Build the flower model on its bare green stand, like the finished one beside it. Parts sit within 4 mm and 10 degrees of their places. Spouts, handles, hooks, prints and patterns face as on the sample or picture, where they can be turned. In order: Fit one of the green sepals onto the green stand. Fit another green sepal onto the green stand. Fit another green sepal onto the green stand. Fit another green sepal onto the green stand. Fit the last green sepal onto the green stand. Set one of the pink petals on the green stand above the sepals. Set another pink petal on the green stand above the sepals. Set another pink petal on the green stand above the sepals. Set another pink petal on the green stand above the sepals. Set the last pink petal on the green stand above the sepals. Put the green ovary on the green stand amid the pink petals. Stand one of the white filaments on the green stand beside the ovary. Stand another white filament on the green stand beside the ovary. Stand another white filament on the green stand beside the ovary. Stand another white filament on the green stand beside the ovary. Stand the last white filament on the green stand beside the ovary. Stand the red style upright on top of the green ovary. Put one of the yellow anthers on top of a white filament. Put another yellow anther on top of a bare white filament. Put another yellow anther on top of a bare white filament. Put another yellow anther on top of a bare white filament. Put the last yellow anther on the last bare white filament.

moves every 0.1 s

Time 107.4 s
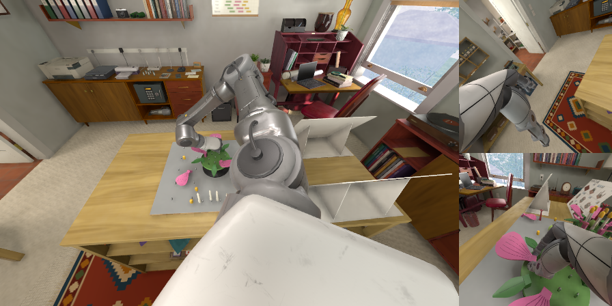C545 R483645406503588547600497499004t516535634i517562635m507549568r489547560e514544383 L359553245500600500590500456104t509510633i525388635m506387635r489387631e376536151 E435545

R501506498505500502500t503530487
R501508499504500502500t503530488
R502509500t503530488
R502510501t503530488
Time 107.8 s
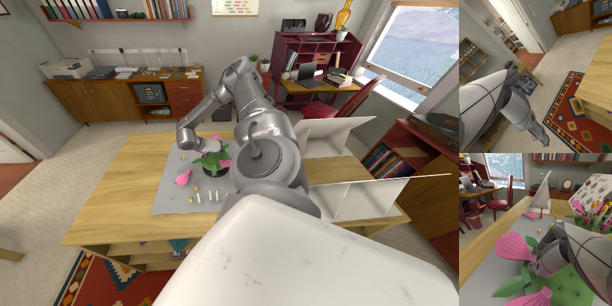C545 R483647407501585552600499499003t516535634i517561635m507549568r489547560e513546383 L359553245500600500590500456104t509510633i525388635m506387635r489387631e376536151 E435545

R501511501t504530487
Rt503530487
Rt503530488
Rt503530488
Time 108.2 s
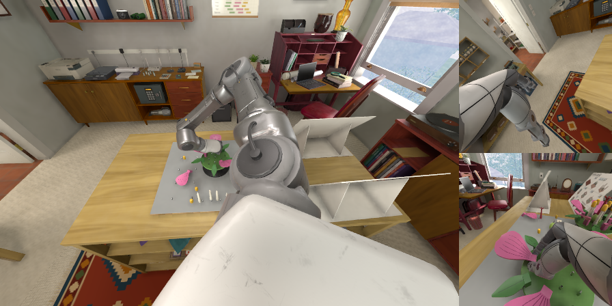C545 R483648407501585552600499498003t516535634i517561635m507549568r489547560e513546384 L359553245500600500590500456104t509510633i525388635m506387635r489387631e376536152 E435545

Rt503530488
Rt502523492i504478490
R501506501t501508498i501492498
R501502500t500499500i500500501
R501501500i501500500
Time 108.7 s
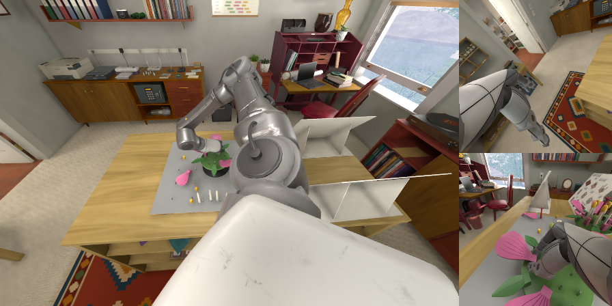C545 R483647406501586552600499499006t516534634i517564636m507549568r489547560e513546383 L359553245500600500590500456104t509510633i525388635m506387635r489387631e376536151 E435545

Rt500499500i500500499
Rt500499500i500500499
Rt499497500i499502500
Rt499496500i499503500
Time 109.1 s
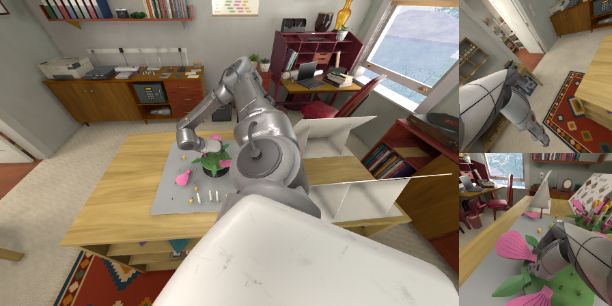C545 R483648406501586551600499499009t515532634i517565635m507549568r489547560e513546383 L359553245500600500590500456104t509510633i525388635m506387635r489387631e376536151 E435545

Ri499504500
Rt500499500i500504500m500499503r500499503
R501499499t500501500i500502500
Ri500502500
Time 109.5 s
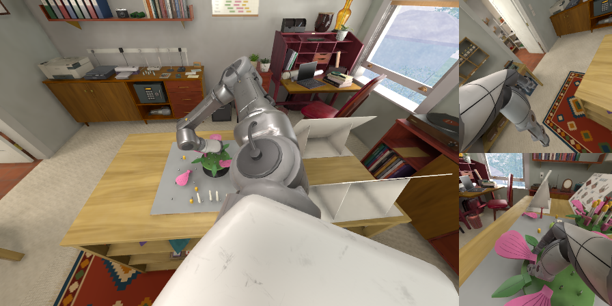C545 R483648406501586551600499499011t515530634i517567635m507548570r489546562e513546383 L359553245500600500590500456104t509510633i525388635m506387635r489387631e376536151 E435545

Rm500500501
R501492499i499503500m500500501
R502480499
R502472498m500500501r500499501
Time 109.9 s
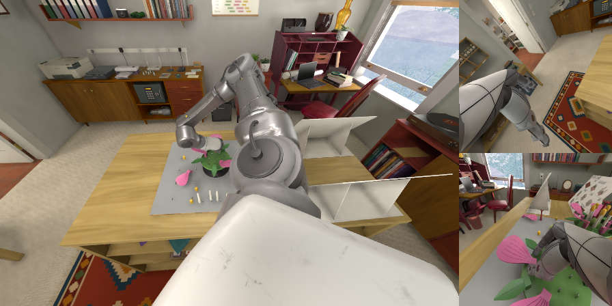C545 R484643406501586551600499499012t515531634i516570635m507548571r489546563e515544383 L360553245500600500590500456104t509510633i525388635m506387635r489387631e376536150 E435545

R501472498i500500501m500501503r500498504
R500478499i500499500m500501504r500499505
R500487499i500499500m500501504r500499506
R500494499
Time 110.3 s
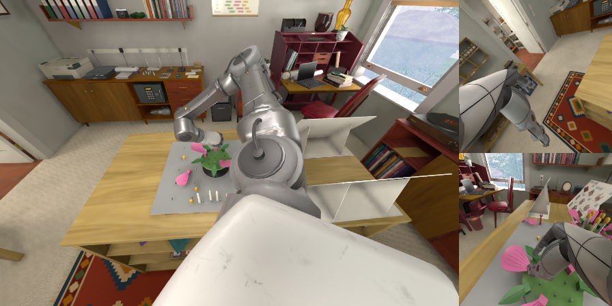C545 R483635406501586551600499499012t515531634i516570635m507548575r489544569e519539382 L359553245500600500590500456104t509510633i525388635m506387635r489387631e376536151 E435545

Rm500500502
Rm500500502r500500501
hold
Rm499500502
hold
B499499499
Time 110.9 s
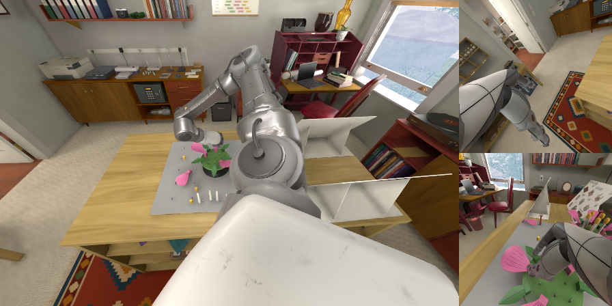C545 R483635406501586551600499499012t515531634i516570635m507548578r489544571e519539382 L359553245500600500590500456104t509510633i525388635m506387635r489387631e376536151 E435545

R500499499m500499501 B494494491
B484484477
Rm500499501 B474473461
B466464450
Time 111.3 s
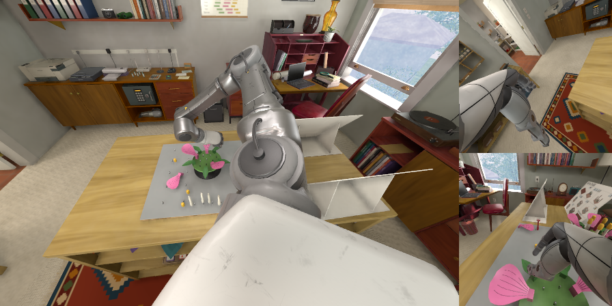C545 R485634406502585552600498499011t515531634i516570635m507547579r489544571e528539385 L360554245501600500590499456104t509510633i525388635m506387635r489387631e381536155 E435545

Rm500500501 B461461444
B461462445
B467466451
B476475463
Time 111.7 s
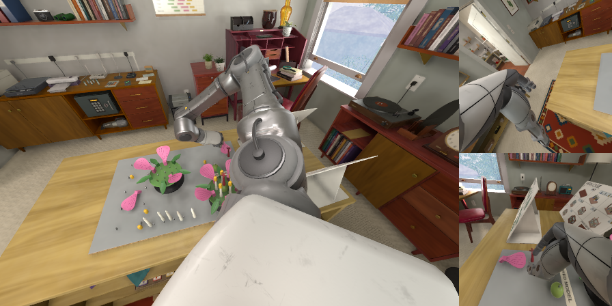C546 R483635405501586551600500499011t515531634i516570635m507547580r489544571e517539380 L359552245499600499590500456104t509510633i525388635m507387635r489387631e374536148 E435545

B486486479
R495497496501500499500
hold
hold
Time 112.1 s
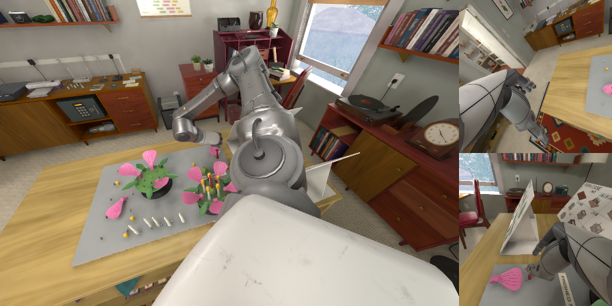C545 R482634406501586552600499499011t515531634i516570635m507547580r489544571e518539382 L358553244500600500590500456104t509510633i525388635m506387635r489387631e376536150 E435545

hold
hold
R504500500
hold
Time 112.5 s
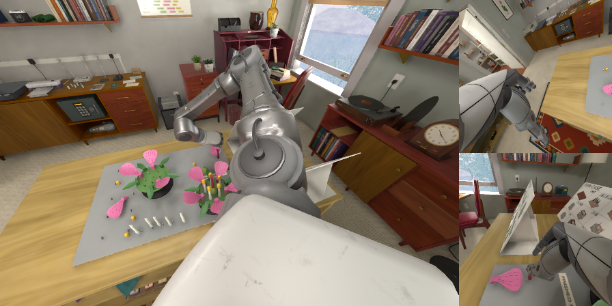C545 R483635406501586552600499499011t515531634i516570635m507547580r489544571e519539382 L360552245500600500590500456104t509510633i525388635m506387635r489387631e376536150 E435545

hold
hold
hold
E509500
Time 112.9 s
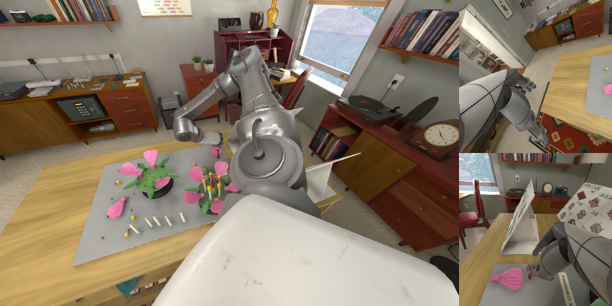C545 R483635406502586552600499499011t515531634i516570635m507547580r489544571e519539382 L359553245500600500590500456104t509510633i525388635m506387635r489387631e377536151 E435545

E533501
E566503
E597504
E615505
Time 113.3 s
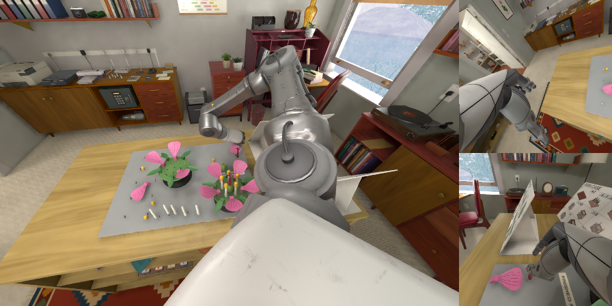C546 R512635406510586551598499483011t515531634i516570635m507547580r489544571e543539377 L364553268500600500582500442104t509510633i525388635m506387635r489387631e365536172 E445546

E615505
E596505
E562503
hold
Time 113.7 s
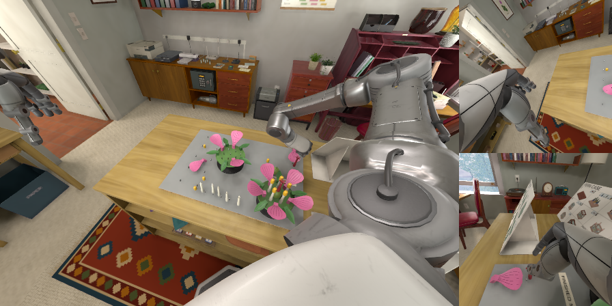C547 R593634380533586540579499438011t515531634i516570635m507547580r489544571e607538340 L397552328500600500545500411104t509510633i525388635m506387635r489387631e353535243 E473547

hold
hold
hold
hold
hold
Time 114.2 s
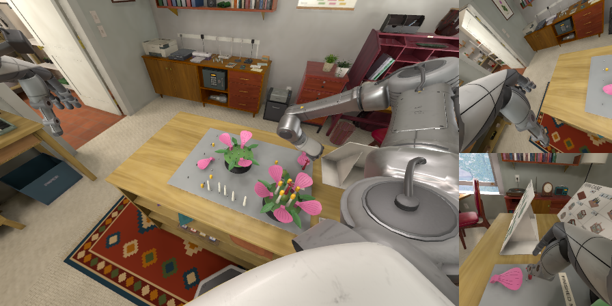C547 R600634376534586539576499435011t515531634i516570635m507547580r489544571e612538335 L401552332500600500541500409104t509510633i525388635m506387635r489387631e354535249 E475547

R503496504500498500500t500498501i500502500
R506496512501495500500t499495500i500506500
R511509522501491500500t499495500
R515525530501488500500
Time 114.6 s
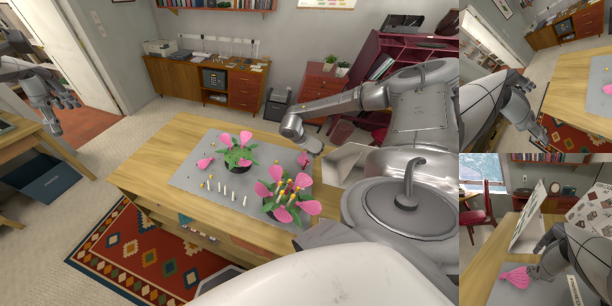C547 R603637384531585542582499442019t515526634i517575635m507547580r489544571e612538336 L401552332500600500541500409104t509510633i525388635m506387635r489387631e354535249 E475547

R516533533502486500500
R516534533503486500500
R514533527503487499500
R511530521502489499500
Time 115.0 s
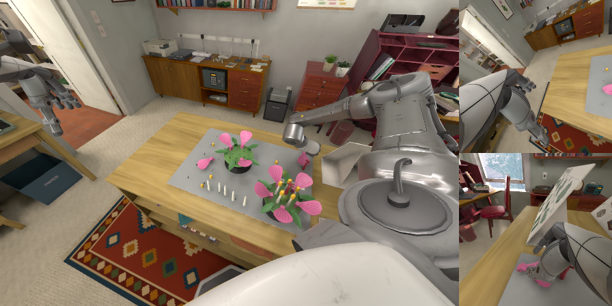C547 R609652397523584549591500459019t514526634i517576635m507547580r489544571e609546338 L401552332500600500541500409104t509510633i525388635m506387635r489387631e354535248 E475547

R507524512502492499500
R503517505502495500500
R501509500501497500500
R499502499
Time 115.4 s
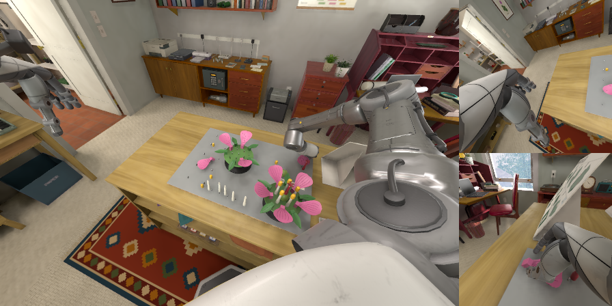C547 R611659400520583552594500465019t514526634i517576635m507547580r489544571e607552340 L401552332500600500541500409104t509510633i525388635m506387635r489387631e354535249 E475547

hold
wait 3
R500498498
R501498498
hold
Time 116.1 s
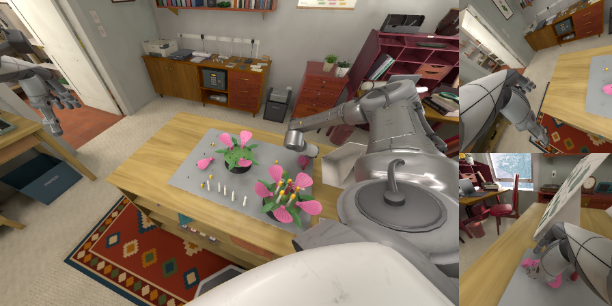C547 R611658400519583552594500465019t514526634i517576635m507547580r489544571e607552340 L401552332500600500541500409104t509510633i525388635m506387635r489387631e354535249 E475547

hold
hold
R500506503t501504500i500497500
R501512507t501505500i500495500
R502511507t501505500i500495500
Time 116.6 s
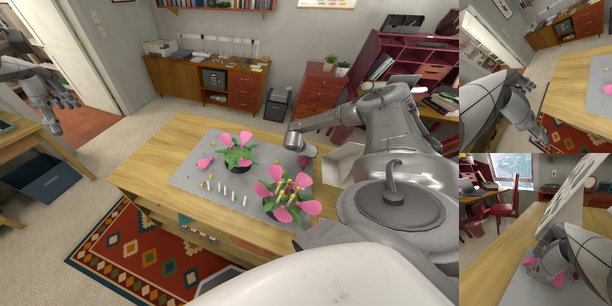C547 R611661402519583552594500465015t515529634i517573636m507547580r489544571e606554341 L401552332500600500541500409104t509510633i525388635m506387635r489387631e354535249 E475547

R501506505t501504500i500495500
R501502501i500495500
Rt500503500i500495500
Rt500503500i500494500
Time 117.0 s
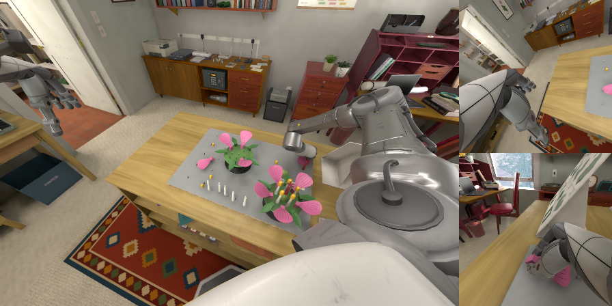C547 R612664403519583552594500465008t516533634i517567636m507547580r489544571e604556341 L401552332500600500541500409104t509510633i525388635m506387635r489387631e354535249 E475547

Rt500503500i500494500
Rt500501500
Rt501510497i502489496m500500499r500500499
R499499499t502522492i504479490m500500496r500500497
